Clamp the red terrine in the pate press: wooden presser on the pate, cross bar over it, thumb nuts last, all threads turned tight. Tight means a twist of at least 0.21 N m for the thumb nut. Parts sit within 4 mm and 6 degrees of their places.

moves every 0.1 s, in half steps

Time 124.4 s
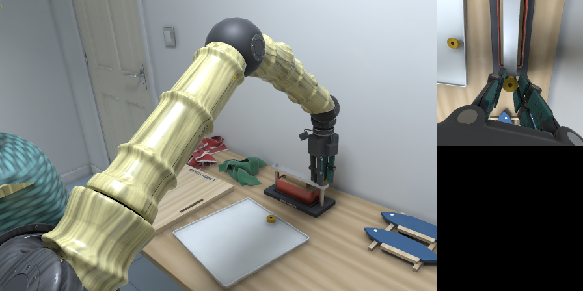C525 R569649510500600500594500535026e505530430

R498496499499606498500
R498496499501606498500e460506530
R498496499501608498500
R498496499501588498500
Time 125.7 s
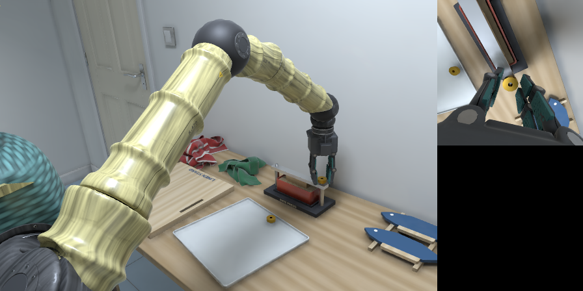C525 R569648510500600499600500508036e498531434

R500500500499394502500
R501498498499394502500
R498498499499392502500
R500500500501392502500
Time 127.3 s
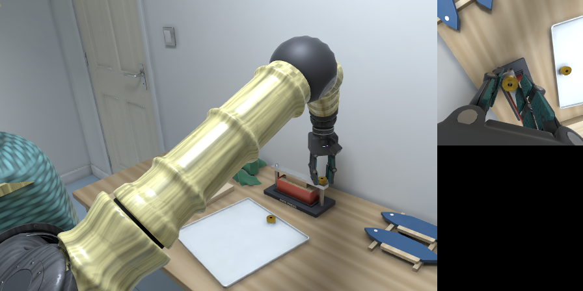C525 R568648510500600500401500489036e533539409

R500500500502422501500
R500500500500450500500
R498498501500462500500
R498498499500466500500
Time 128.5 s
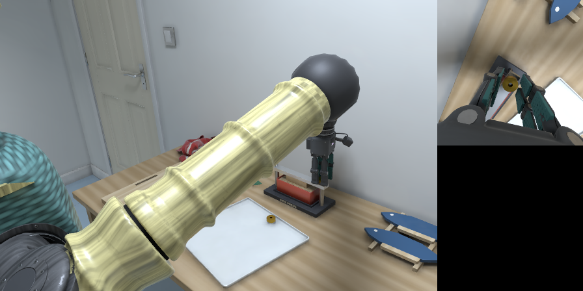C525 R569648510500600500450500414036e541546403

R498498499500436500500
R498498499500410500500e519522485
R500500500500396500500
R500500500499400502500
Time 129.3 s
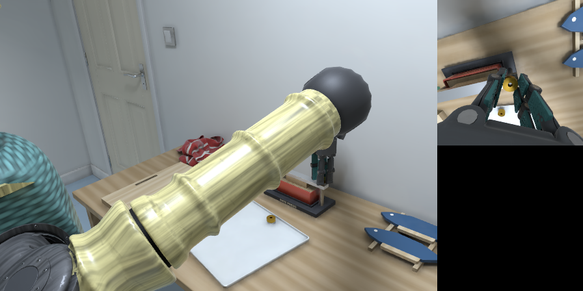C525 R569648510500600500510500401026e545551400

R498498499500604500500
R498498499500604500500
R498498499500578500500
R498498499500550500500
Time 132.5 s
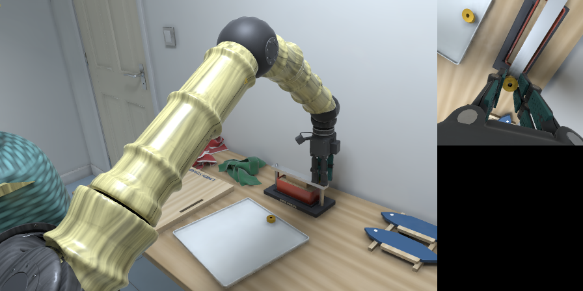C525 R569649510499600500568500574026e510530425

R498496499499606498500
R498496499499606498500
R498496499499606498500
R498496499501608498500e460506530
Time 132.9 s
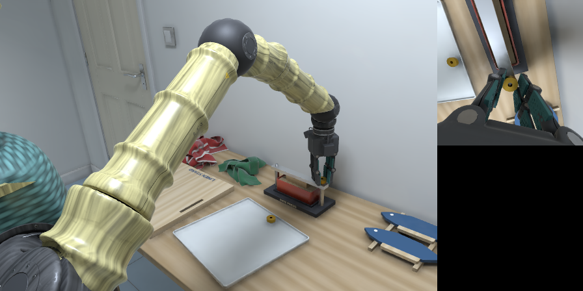C525 R569649510500600500600500504026e501531432

R498496499501608498500
R498496499499600498500
R498496499499562498500
hold
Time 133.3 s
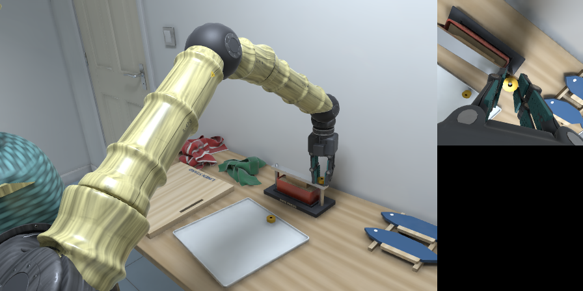C525 R569649510500600500586500448026e494533437

R498496499500502500500
R500496500500500500500
R498496499500492500510
R498496499500456500500
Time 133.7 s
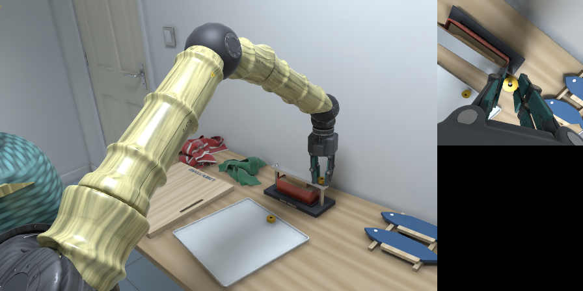C525 R569649510500600500589500453031e494533437

R498496499500416500500
R500500500499398502500
R502502501499394502500e547492466
R500502500500394500500
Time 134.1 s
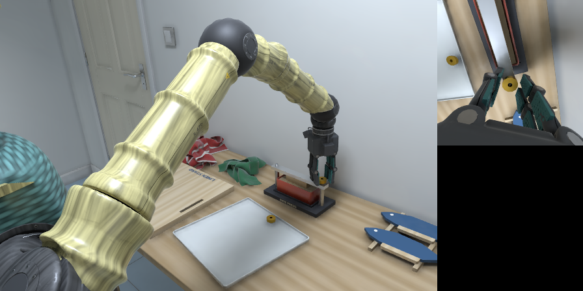C525 R569649510500600500596500526036e501531432

R499498498500394500500
R498498499499394502500
R502500501499394502500e548504464
R502502501499396502500
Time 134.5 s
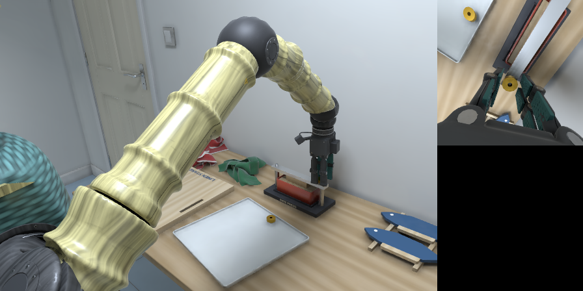C525 R569649510500600500549500587036e511530425

R500500500499396502500
R498498499500394500500
R498500499500394500500e545508465
R498500499499394502500
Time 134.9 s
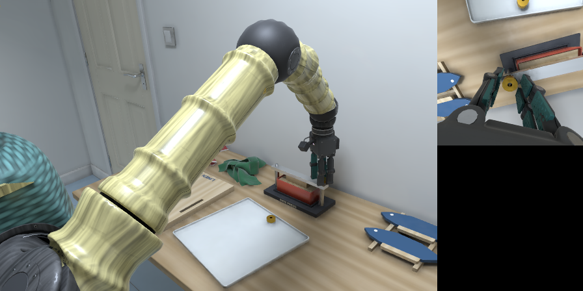C525 R569648510501600500473500596036e519532418

R500500500499394502500
R500500500499394502500
R498500499499396502500
R500500500501396502500
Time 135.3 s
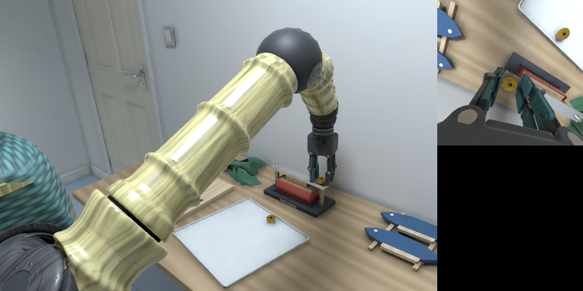C525 R569648510500600500413500549036e528535413

R500502500502394501500e537522471
R500500500500394500500
R498500499500400500500
R498500501499424502500e524522482
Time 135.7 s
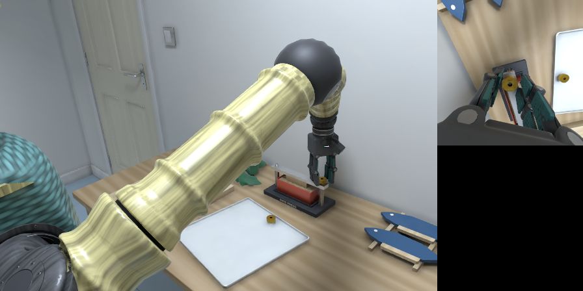C525 R568649510500600500403500477036e535540407

R500500500500450500500
R500500500500462500500
R498498499500464500500
R500498500500466500500
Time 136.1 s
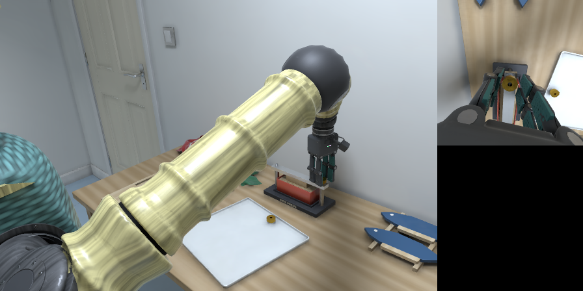C525 R569648510500600500414500449036e537542405

R500500500500466500500
R498502499499466502500
R498500501500466500500
R499498502500466500500
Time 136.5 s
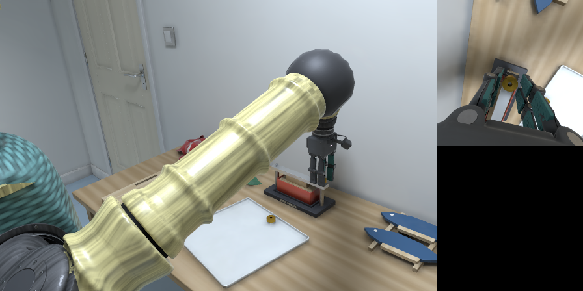C525 R569649510500600500427500431036e539544404

R500498500500464500500e513512491
R501500498500464500500
R501500498500460500500
R498500501500436500500
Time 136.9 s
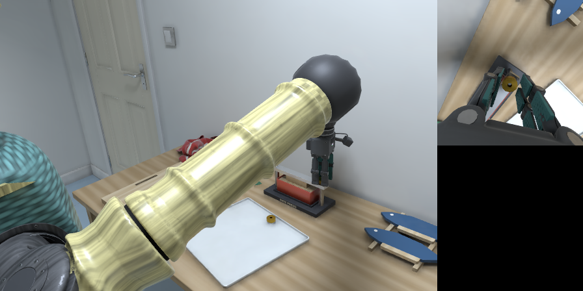C525 R569648510500600500455500411036e541546402

R498500501499410502500
R500502500499398502500e521530483
R502500501499396502500
R500500500500394500500
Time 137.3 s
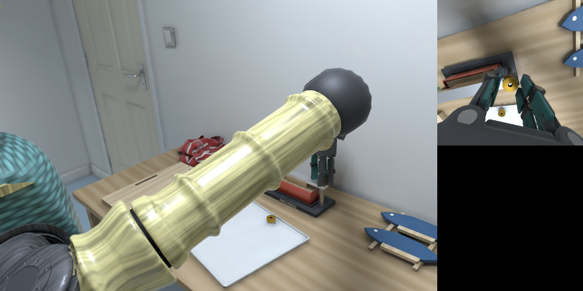C525 R569649510500600499528500404036e545551400

R498498499500394500500e517524486
R498498499499394502500
R500502500499402502500
R499500502502438501500
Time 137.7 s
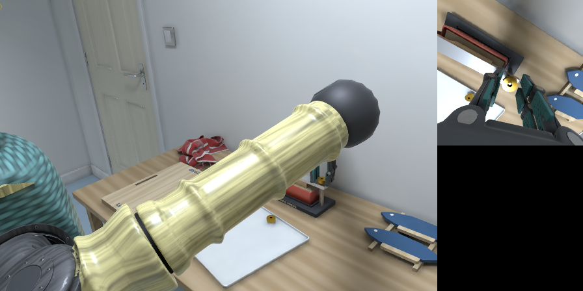C525 R569649510500600499585500447036e548556398

R498500499500484500478
R498498499500540500500e497494503
R499500502500582500500
R498500499501602498500e489480509
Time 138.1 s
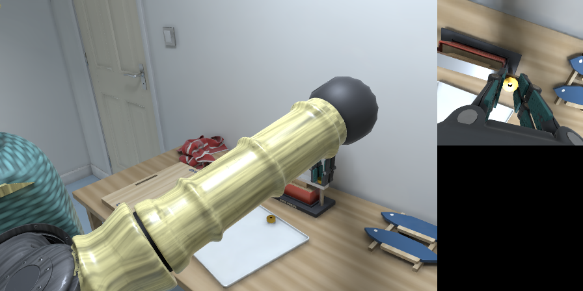C525 R569649510500600500561500420026e547555398

R498500499501604498500
R500500500500604500500
R500500500500600500500
R498500499499576498500e489484509
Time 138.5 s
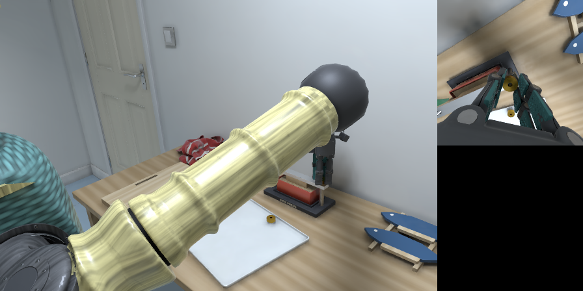C525 R569649510500600500491500400026e544550400

R498500499499550498500
R500500500500538500500
R500500500500536500500
R500500500500534500500
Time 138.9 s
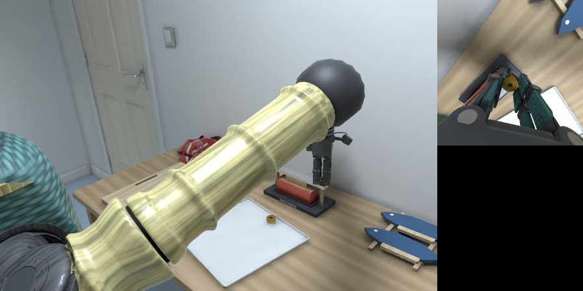C525 R569649510500600500463500407025e543548401

R500500500500496500500
hold
hold
hold
hold
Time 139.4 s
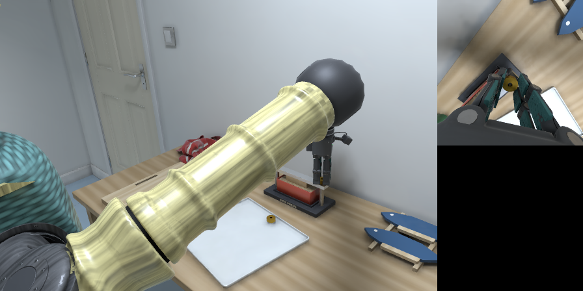C525 R569649510500600500467500406025e542548401

R500500500500528500500
R500500500500550500500
R500500500500538500500
hold
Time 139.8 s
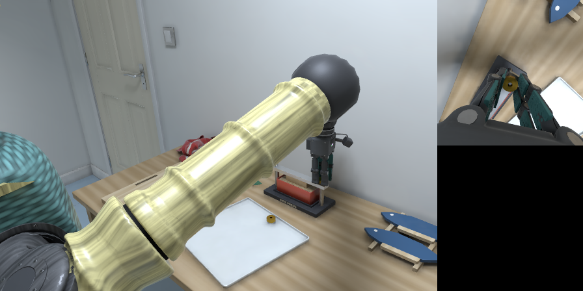C525 R569649510500600500445500416025e541546403

R500500500500504500500
hold
hold
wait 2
R500500500500526500500e498498501
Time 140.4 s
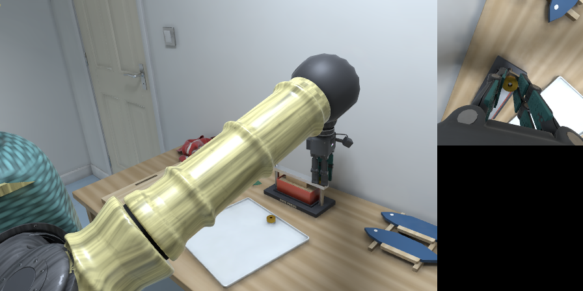C525 R569649510500600500444500417025e541546403

R500500500500548500500
R500500500500536500500
hold
hold
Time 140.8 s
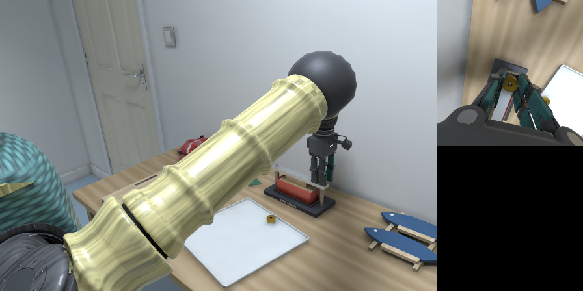C525 R569649510499600500427500432025e540544403

R500500500501524498500
R500500500499546498500
R500500500498534499500
R500500500500512500500
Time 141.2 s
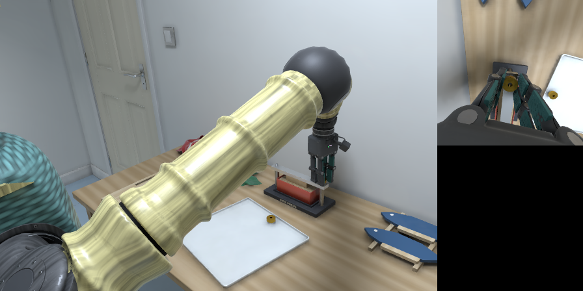C525 R569649510500600500414500449025e538543405

hold
hold
R500500500500524500500e498498501
R500498500500544500500
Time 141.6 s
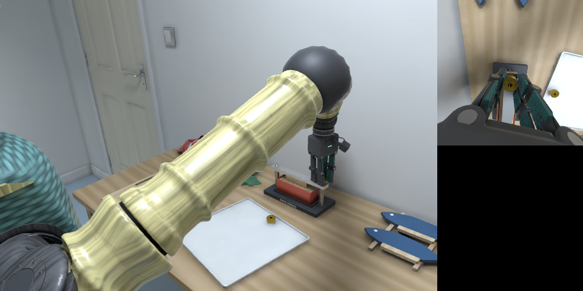C525 R569649510500600500410500455025e538542405

R500498500500534500500
hold
hold
hold
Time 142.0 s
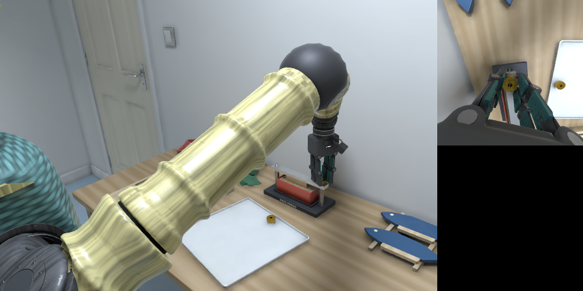C525 R569649510500600500405500469025e536541406

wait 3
R502498499
hold
hold
R500498500500528500500
R500498500500552500500
R500498500499540498500
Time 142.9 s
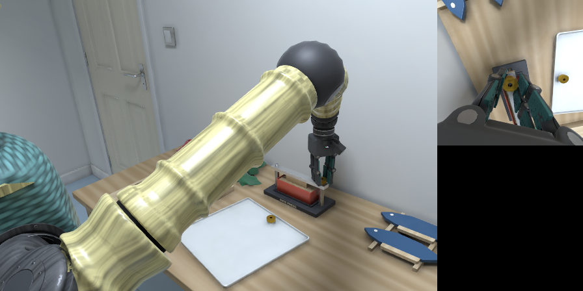C525 R569649510499600501402500482025e535540407

R502498501499516498500
hold
hold
R502498499500526500500e498496499
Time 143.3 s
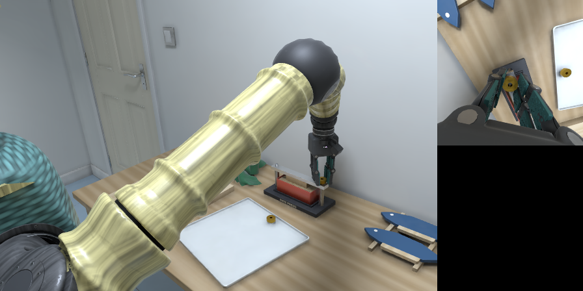C525 R569649510500600500400500495025e534540408

R502496499500546500500
R502496499500534500500
hold
hold
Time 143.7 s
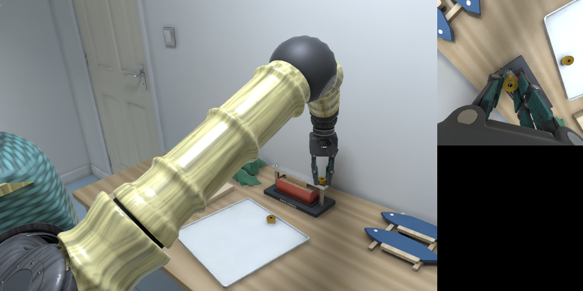C525 R569649510500600500401500516025e533538409

R501496498501526498500
R500496500501548498500
R502496501498538499500
hold
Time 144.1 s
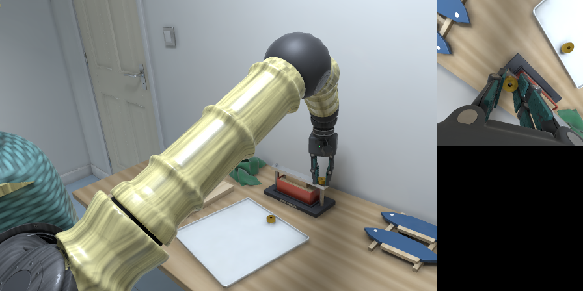C525 R569649510500600500408500538025e531537410

R502496499
R502496499501500498500
hold
hold
R502496499501526498500
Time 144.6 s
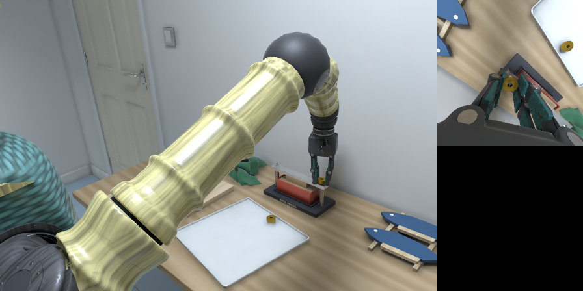C525 R569649510500600500408500539025e530537411

R502496499501548498500
R501496498501536498500e492492506
R500496500501514498500
hold
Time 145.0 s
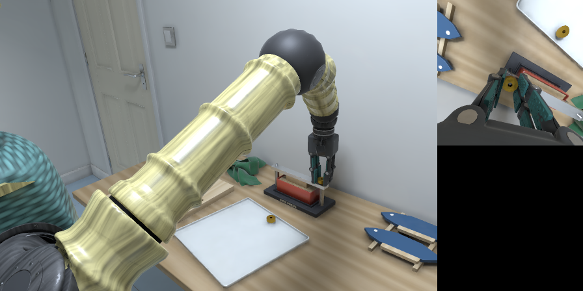C525 R569649510500600500420500560025e529536412

hold
R502496499500528500500
R502496499500552500500
R502496499499540498500
